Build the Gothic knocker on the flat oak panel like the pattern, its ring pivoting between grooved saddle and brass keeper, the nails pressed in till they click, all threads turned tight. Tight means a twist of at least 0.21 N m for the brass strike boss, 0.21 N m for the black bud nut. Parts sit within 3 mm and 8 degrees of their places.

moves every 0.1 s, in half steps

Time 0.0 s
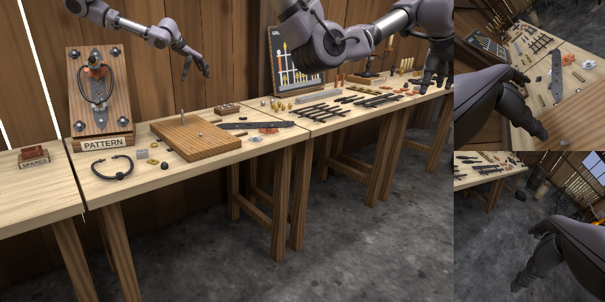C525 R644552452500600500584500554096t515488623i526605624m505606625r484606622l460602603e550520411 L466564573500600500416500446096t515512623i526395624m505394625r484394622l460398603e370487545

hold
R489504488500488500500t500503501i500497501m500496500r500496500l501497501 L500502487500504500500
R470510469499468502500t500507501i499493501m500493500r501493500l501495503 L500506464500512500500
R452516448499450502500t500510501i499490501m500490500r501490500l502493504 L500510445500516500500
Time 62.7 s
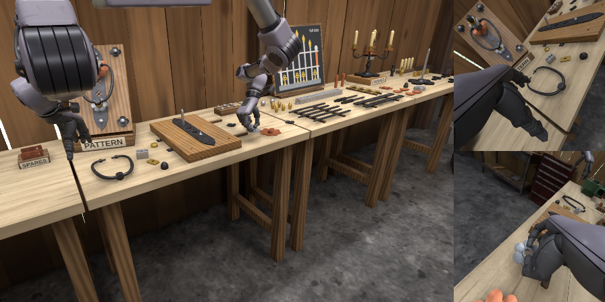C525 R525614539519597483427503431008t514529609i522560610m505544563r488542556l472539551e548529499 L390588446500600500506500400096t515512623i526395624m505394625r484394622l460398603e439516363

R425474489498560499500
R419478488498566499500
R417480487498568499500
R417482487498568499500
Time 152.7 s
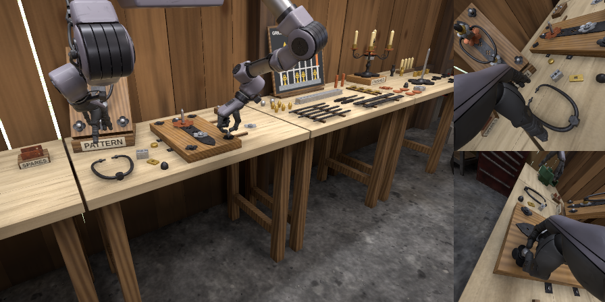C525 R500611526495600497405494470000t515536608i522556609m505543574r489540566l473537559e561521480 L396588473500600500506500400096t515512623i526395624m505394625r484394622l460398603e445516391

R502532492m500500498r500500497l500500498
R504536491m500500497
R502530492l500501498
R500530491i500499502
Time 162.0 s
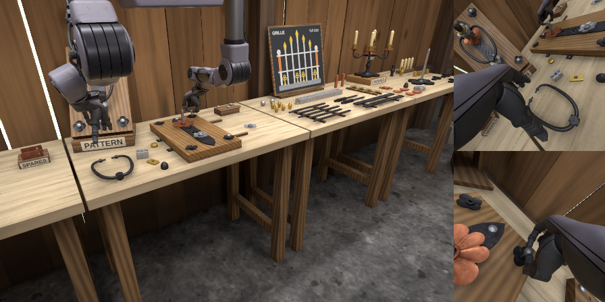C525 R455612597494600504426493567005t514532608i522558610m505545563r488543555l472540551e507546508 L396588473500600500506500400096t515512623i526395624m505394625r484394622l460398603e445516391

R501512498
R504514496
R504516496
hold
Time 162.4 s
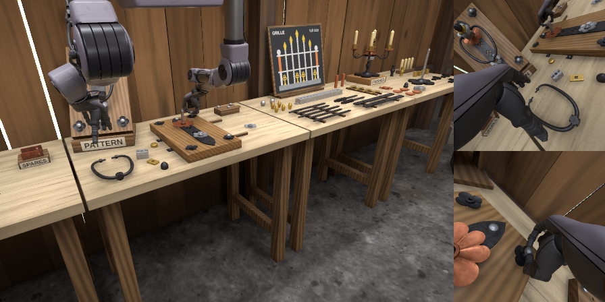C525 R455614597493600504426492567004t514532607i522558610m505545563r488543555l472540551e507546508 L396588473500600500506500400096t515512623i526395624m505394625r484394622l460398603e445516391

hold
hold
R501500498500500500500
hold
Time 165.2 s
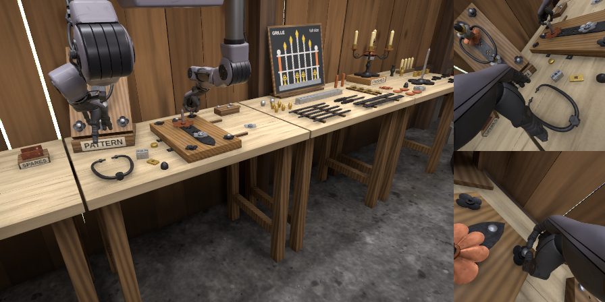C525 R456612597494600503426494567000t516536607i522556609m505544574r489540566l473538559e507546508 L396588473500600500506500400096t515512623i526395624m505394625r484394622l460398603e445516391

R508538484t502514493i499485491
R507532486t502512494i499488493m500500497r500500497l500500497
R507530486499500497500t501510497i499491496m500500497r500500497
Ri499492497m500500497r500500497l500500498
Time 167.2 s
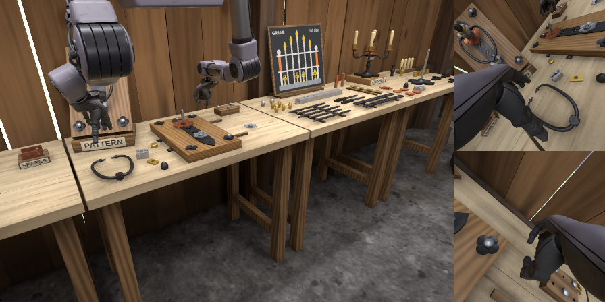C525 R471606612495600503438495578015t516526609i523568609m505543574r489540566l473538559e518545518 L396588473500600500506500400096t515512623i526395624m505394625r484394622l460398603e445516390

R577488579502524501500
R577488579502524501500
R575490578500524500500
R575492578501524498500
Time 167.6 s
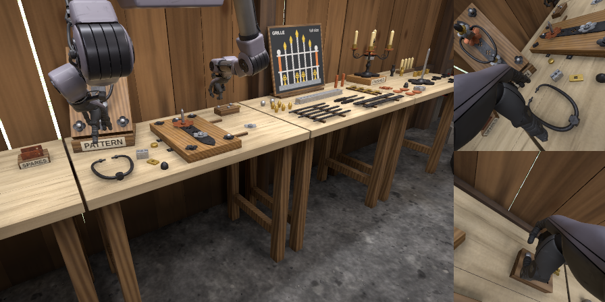C525 R485603627495600504451494587016t516525608i523568609m505543574r489540566l473538559e526541530 L396588473500600500506500400096t515512623i526395624m505394625r484394622l460398603e445516390

R573496577501522498500
R573500574501522498500
R559504561501518498500
R543510544501514498500
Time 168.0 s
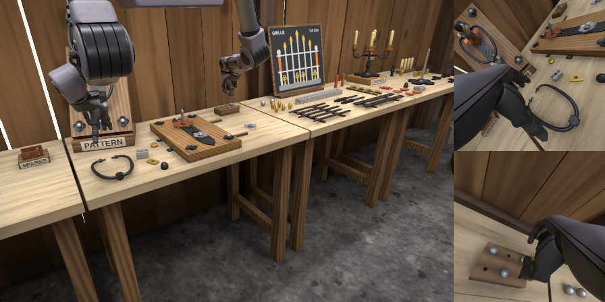C525 R502603644497600505467495594016t516525609i523568609m505543574r489540566l473538559e527536542 L396588473500600500506500400096t515512623i526395624m505394625r484394622l460398603e445516391

R522508522502508501500
hold
hold
hold
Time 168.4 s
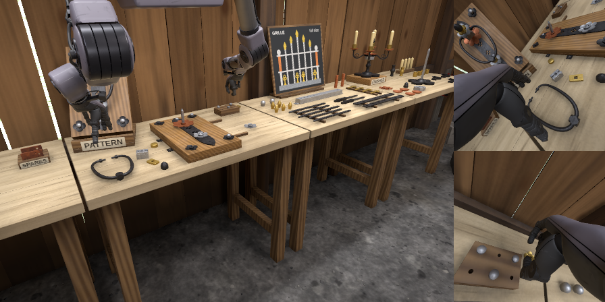C525 R505604647496600505470494595016t516525609i523568609m505543574r489540566l473538559e527535545 L396588473500600500506500400096t515512623i526395624m505394625r484394622l460398603e445516391

hold
hold
R497528501
R496552503499500497500
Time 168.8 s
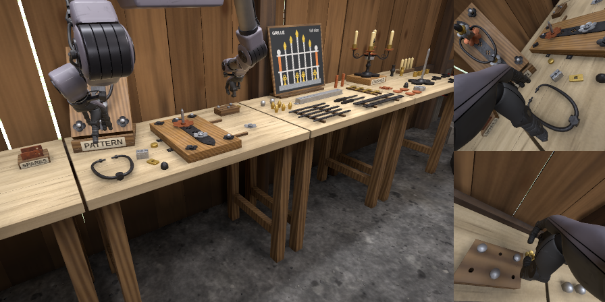C525 R505606647497600505470494595016t516525608i523568609m505543574r489540566l473538559e525535545 L396588473500600500506500400096t515512623i526395624m505394625r484394622l460398603e445516391

R495558502
R496548503
R500542500
R500532500t500502500i500498500
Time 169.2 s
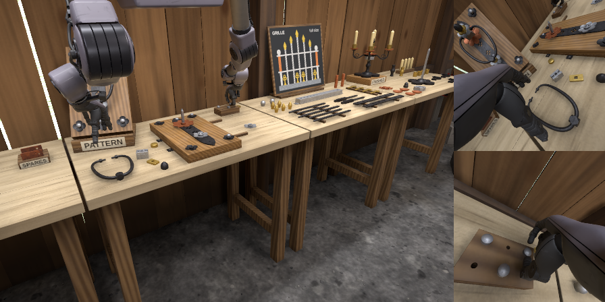C525 R505617648497600505470495595016t516525608i523568609m505543574r489540566l473538559e517533550 L396588473500600500506500400096t515512623i526395624m505394625r484394622l460398603e445516391

R500516500t500505500i500495500
hold
Ri500495500
Ri500495500
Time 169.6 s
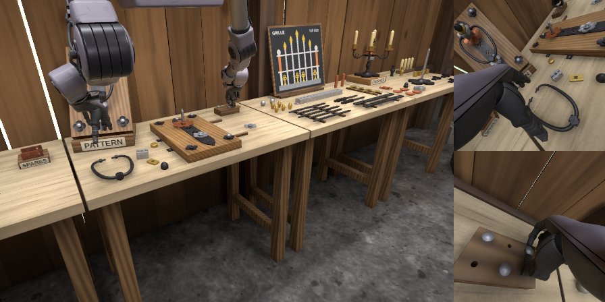C525 R505619648498600505470495595009t516530608i522562609m505543574r489540566l473538559e516533552 L396588473500600500506500400096t515512623i526395624m505394625r484394622l460398603e445516391

R500502500i500495500
Rt500502500i500495500
Rt500499500i500499500
Rt501505498i500496497m500500498r500500498l500500499
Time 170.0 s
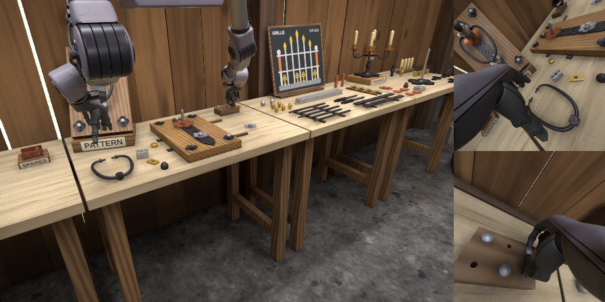C525 R505619648498600505470495595007t516530608i522559610m505543574r489540566l473538559e516533552 L396588473500600500506500400096t515512623i526395624m505394625r484394622l460398603e445516391

R501494498t501510496i499491494m500500497r500500497l500500497
R501484498t501514494i499488492m500500497
R500472500t501511496i499490495m500500497r500500497
R500462500t502510497i499490496m500500497r500500497l500500498
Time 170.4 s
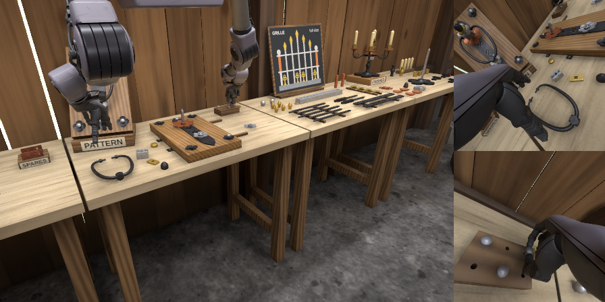C525 R504615648498600505470495595005t514531607i522558609m505544570r489540562l473538556e518534550 L396588473500600500506500400096t515512623i526395624m505394625r484394622l460398603e445516391

R500446500m500500497l500500498
R500432500i499490495m500500497r500500497l500500498
R500434500t503511495i499489493m500500497l500501498
R500448500t503513494i499488492m500500497r500501497l500501498
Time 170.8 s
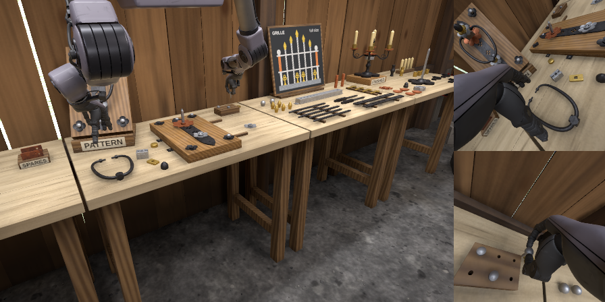C525 R505602648498600505470494595005t514531608i522558610m505544567r489540559l473538554e526535545 L396588473500600500506500400096t515512623i526395624m505394625r484394622l460398603e445516391

R499470502i499487492m500500497l500501498
Rm500500497r500501498l500501498
Rm500501498r500501498
Rt504514494
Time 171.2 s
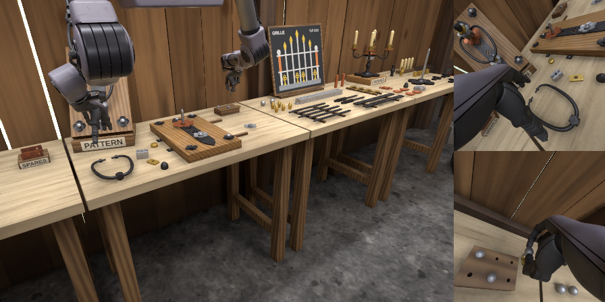C525 R505599648498600505470495595005t514531608i522558610m505544564r488541557l472539552e528534545 L396588473500600500506500400096t515512623i526395624m505394625r484394622l460398603e445516391

Rm500501499r500501499l500501499
Rr500501499 B497504500
B491510500
B484517500
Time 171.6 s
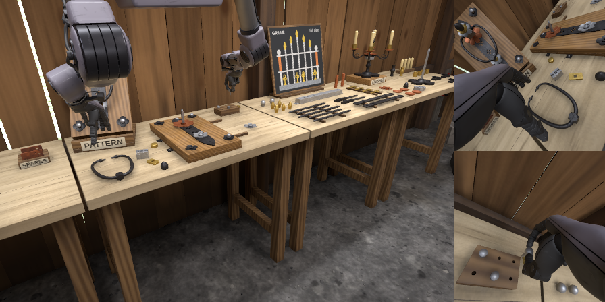C525 R504599646498600505470494595005t515531608i522558610m505545563r488543555l472540551e527534542 L396588472500600500506500400096t515512623i526395624m505394625r484394622l460398603e445516388

B478524500
R500502496 B472531500
B467537500
B463542500
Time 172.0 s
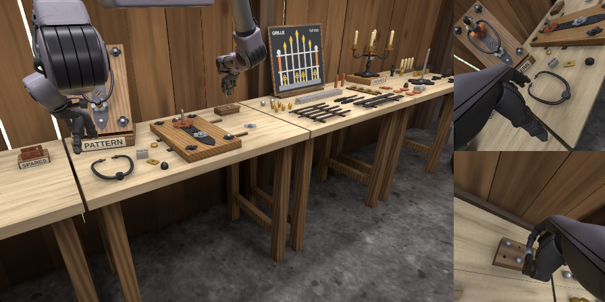C525 R498599626498600505470495595005t515531608i522558610m505545563r488543555l472540551e523534526 L390588452500600500506500400096t515512623i526395624m505394625r484394622l460398603e440516372

B459545500
B456549500
B455550499
B454551499
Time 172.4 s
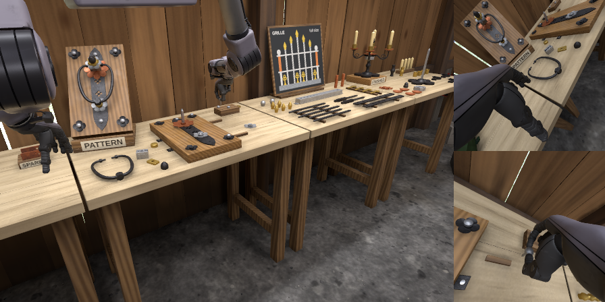C525 R491599599498600505470495595005t515531608i522558610m505545563r488543555l472540551e515534499 L382588424500600500505500400096t515512623i526395624m505394625r484394622l460398603e432516345

B454551500
B454552500
B457548500
B458546500
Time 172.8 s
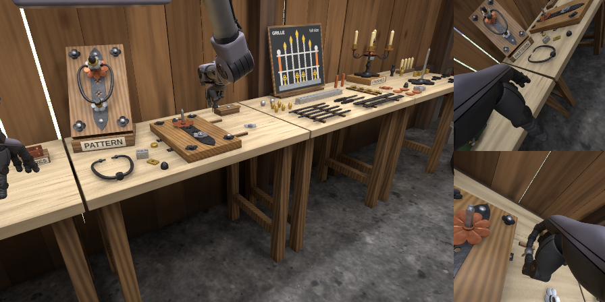C525 R483599574498600505470494595005t515531608i522558610m505545563r488543555l472540551e507534471 L375588400500600500505500400096t515512623i526395624m505394625r484394622l460398603e424516317

B462542500
B466537500
B471532500
B477526500
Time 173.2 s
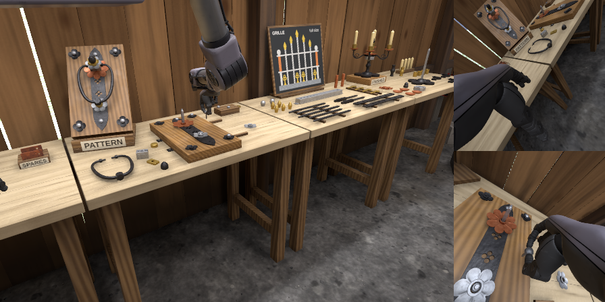C525 R477599551498600505470494595005t515531608i522558610m505545563r488543555l472540551e501534450 L368588377500600500505500400096t515512623i526395624m505394625r484394622l460398603e418516296

B483520500
B489512500
hold
hold
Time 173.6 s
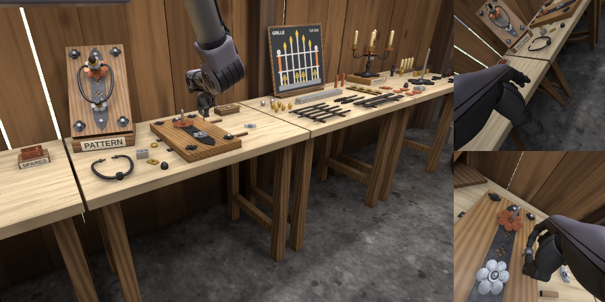C525 R475599545498600505470495595005t515531608i522558610m505545563r488543555l472540551e498534442 L367588371500600500505500400096t515512623i526395624m505394625r484394622l460398603e415516288

hold
hold
hold
hold
hold
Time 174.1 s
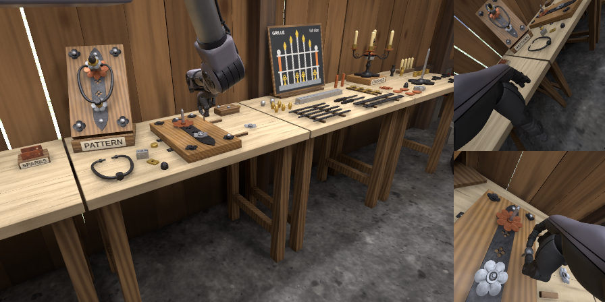C525 R475599545498600505470494595005t515531608i522558610m505545563r488543555l472540551e499534442 L367588371500600500505500400096t515512623i526395624m505394625r484394622l460398603e416516289

R494502472
R487502445t505514493i499486491
R484508420
R481506412
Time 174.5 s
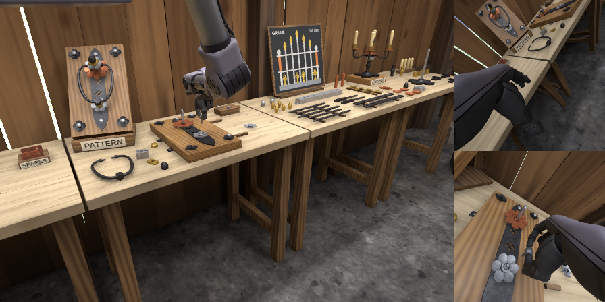C525 R473599538498600505470494595005t515531608i522558610m505545563r488543555l472540551e502537433 L367588371500600500505500400096t515512623i526395624m505394625r484394622l460398603e416516288

R478508409
R478510409
R478512409
R479514412501500503500
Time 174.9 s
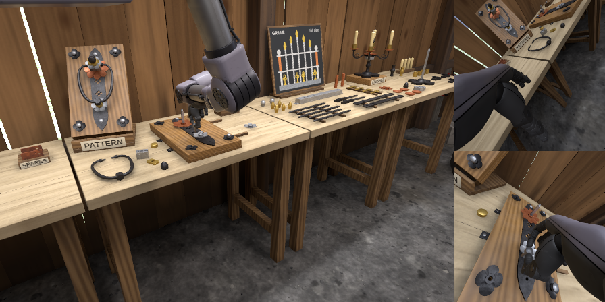C525 R469601518498600505471494595005t516531608i522558610m505545563r488543555l472540551e506540416 L367588371500600500505500400096t515512623i526395624m505394625r484394622l460398603e416516288

R482518424
R485522439
R492526467
R497526487
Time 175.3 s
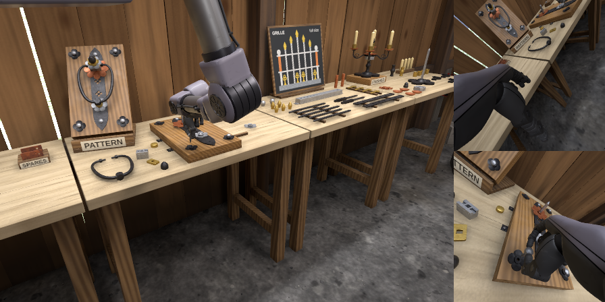C525 R465606503497600506471493595005t516531608i522558610m505545563r488543555l472540551e505542404 L367588371500600500505500400096t515512623i526395624m505394625r484394622l460398603e416516289

R501516498
hold
hold
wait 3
R501500503
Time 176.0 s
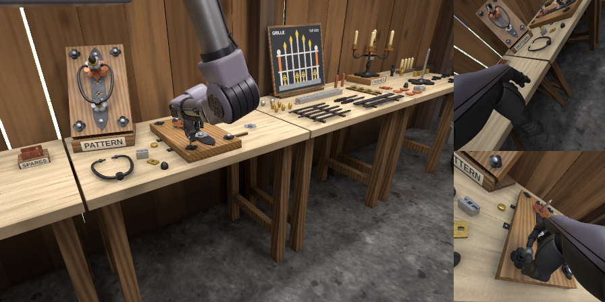C525 R465608503497600506471494595005t516531608i522558610m505545563r488543555l472540551e504542404 L367588371500600500505500400096t515512623i526395624m505394625r484394622l460398603e416516288

hold
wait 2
Rt504517492i499484490
R500502500502498496500t504520490i499482488
R500504500501498494500
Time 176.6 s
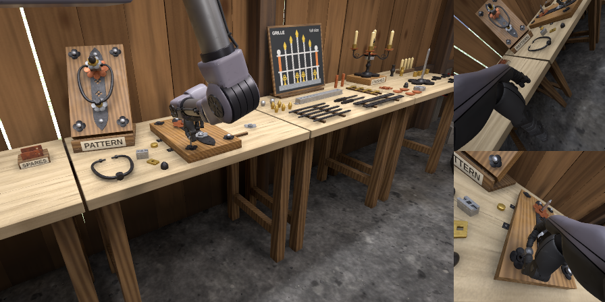C525 R465608503498600506470493595005t515531608i522558610m505545563r488543555l472540551e504542404 L367588371500600500505500400096t515512623i526395624m505394625r484394622l460398603e416516288

R500508500t505521489i499480487
R501510503501500498500
R502510501
R500510500
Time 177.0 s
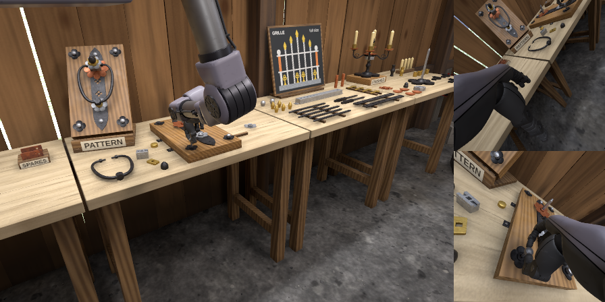C525 R466610503500600507470494595005t515531608i522558610m505545563r488543555l472540551e502543404 L367588371500600500505500400096t515512623i526395624m505394625r484394622l460398603e416516288

R498510499
R498510499
R501510498
R502512496
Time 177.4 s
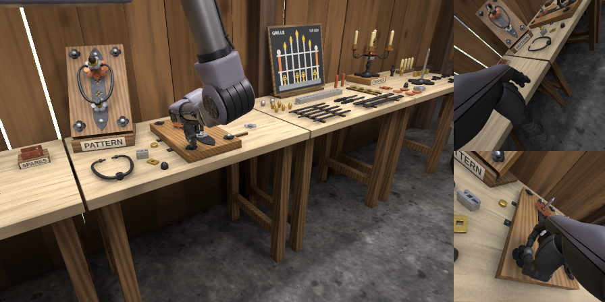C525 R465612503500600507470493595005t515531608i522558610m505545563r488543555l472540551e502543404 L367588371500600500505500400096t515512623i526395624m505394625r484394622l460398603e416516288

R502516496
R500518496
hold
hold
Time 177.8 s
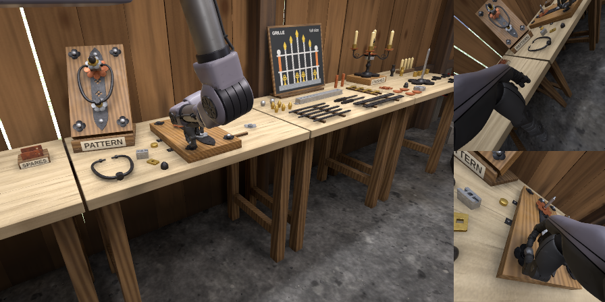C525 R465613503499600507470493595005t515531608i522558610m505545563r488543555l472540551e501543404 L367588371500600500505500400096t515512623i526395624m505394625r484394622l460398603e416516288

hold
R500500500500500500500
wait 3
R501504498t503514494i499487492
R501508498t501502499i500497499
Rt500499500i500501500
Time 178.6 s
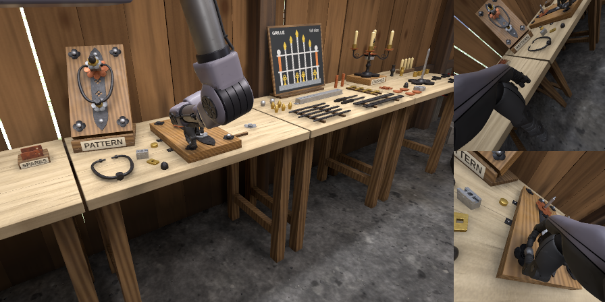C525 R465614503499600507470493595006t515531608i522558610m505545563r488543555l472540551e501543404 L367588371500600500505500400096t515512623i526395624m505394625r484394622l460398603e416516288

R501504498
R501492498496500503500t500499500i500501500
R503480499496500504500t500499500i500501500
R502478501t500496500i500503500
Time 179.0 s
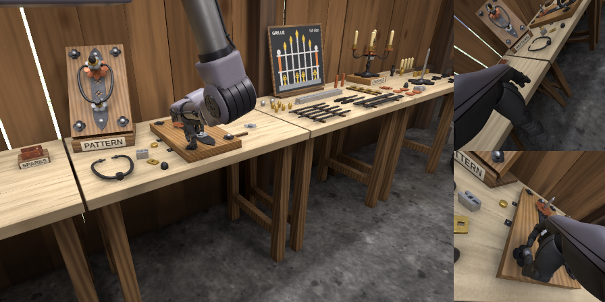C525 R466611503497600505470494595008t515529608i522560610m505545563r488543555l472540551e502543405 L367588371500600500505500400096t515512623i526395624m505394625r484394622l460398603e416516288

R501486503t500497500i500505500m500499502r500499502l500499502
Rt501499500m500499506r500499505l500499504
R501498503t501502500r500499505l500499504
Ri500500499m500500506r500499505l500499505
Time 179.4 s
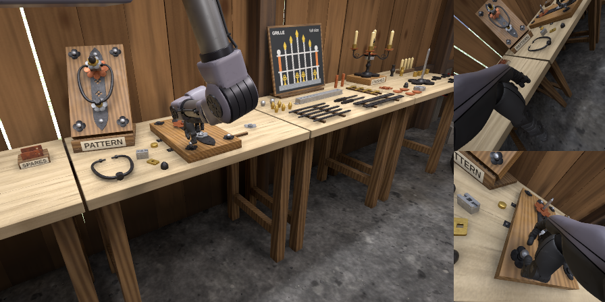C525 R466610503497600505470494595011t515528608i522564610m505544568r488541560l473539555e503542405 L367588371500600500505500400096t515512623i526395624m505394625r484394622l460398603e416516288

Rm500500506r500499505l500499504
Rm500500505r500499505l500499504
hold
R499500497
